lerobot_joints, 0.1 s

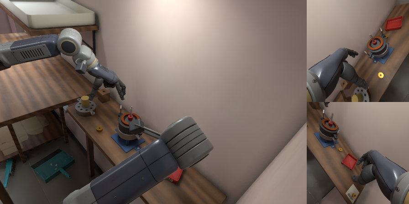R joints 20 37 -3 82 25 -89 -35, 577 -283 154, 0 0 -100, 92 40 0, 25, tips 15 19 124, 15 74 125, 6 44 74, -10 40 66, -21 39 60. L joints 22 52 -55 77 37 -71 8, 608 77 149, 0 1 -100, -89 45 0, 96, tips 15 13 123, 24 -106 124, 6 -107 125, -10 -40 66, -21 -39 60. Torso joints 651. Base. Camera 268 -427 587, 63 51 -59, 70 -70 16
{"right_j1.pos": 20.1, "right_j2.pos": 37.2, "right_j3.pos": -2.5, "right_j4.pos": 81.9, "right_j5.pos": 24.8, "right_j6.pos": -89.4, "right_j7.pos": -35.1, "right_grip.pos": 26, "right_thumb_x.pos": 14.8, "right_thumb_y.pos": 19.1, "right_thumb_z.pos": 124.5, "right_index_x.pos": 15.2, "right_index_y.pos": 74.1, "right_index_z.pos": 124.9, "right_middle_x.pos": 6.0, "right_middle_y.pos": 43.7, "right_middle_z.pos": 74.0, "right_ring_x.pos": -9.7, "right_ring_y.pos": 39.8, "right_ring_z.pos": 66.2, "right_little_x.pos": -21.4, "right_little_y.pos": 39.2, "right_little_z.pos": 59.7, "left_j1.pos": 22.3, "left_j2.pos": 51.6, "left_j3.pos": -55.1, "left_j4.pos": 76.9, "left_j5.pos": 37.1, "left_j6.pos": -70.6, "left_j7.pos": 7.8, "left_grip.pos": 100, "left_thumb_x.pos": 15.1, "left_thumb_y.pos": 12.5, "left_thumb_z.pos": 122.9, "left_index_x.pos": 24.1, "left_index_y.pos": -106.1, "left_index_z.pos": 124.2, "left_middle_x.pos": 6.4, "left_middle_y.pos": -106.5, "left_middle_z.pos": 125.0, "left_ring_x.pos": -9.7, "left_ring_y.pos": -40.2, "left_ring_z.pos": 65.8, "left_little_x.pos": -21.1, "left_little_y.pos": -38.7, "left_little_z.pos": 59.5, "t1.pos": 650.6, "forward.pos": 0.0, "left.pos": 0.0, "turn_left.pos": 0.0}

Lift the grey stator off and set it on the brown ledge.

{"right_j1.pos": 20.1, "right_j2.pos": 37.1, "right_j3.pos": -2.5, "right_j4.pos": 81.9, "right_j5.pos": 24.8, "right_j6.pos": -89.4, "right_j7.pos": -35.1, "right_grip.pos": 26, "right_thumb_x.pos": 14.9, "right_thumb_y.pos": 19.1, "right_thumb_z.pos": 124.5, "right_index_x.pos": 15.1, "right_index_y.pos": 74.2, "right_index_z.pos": 124.9, "right_middle_x.pos": 6.0, "right_middle_y.pos": 43.8, "right_middle_z.pos": 74.3, "right_ring_x.pos": -9.8, "right_ring_y.pos": 39.8, "right_ring_z.pos": 66.4, "right_little_x.pos": -21.1, "right_little_y.pos": 39.3, "right_little_z.pos": 59.1, "left_j1.pos": 14.8, "left_j2.pos": 57.1, "left_j3.pos": -53.1, "left_j4.pos": 69.6, "left_j5.pos": 44.3, "left_j6.pos": -69.4, "left_j7.pos": 0.5, "left_grip.pos": 100, "left_thumb_x.pos": 15.1, "left_thumb_y.pos": 11.9, "left_thumb_z.pos": 122.7, "left_index_x.pos": 24.0, "left_index_y.pos": -106.1, "left_index_z.pos": 124.2, "left_middle_x.pos": 6.5, "left_middle_y.pos": -106.0, "left_middle_z.pos": 124.8, "left_ring_x.pos": -9.8, "left_ring_y.pos": -40.2, "left_ring_z.pos": 65.5, "left_little_x.pos": -20.9, "left_little_y.pos": -39.4, "left_little_z.pos": 59.6, "t1.pos": 650.5, "forward.pos": 0.1, "left.pos": -0.2, "turn_left.pos": 0.0}
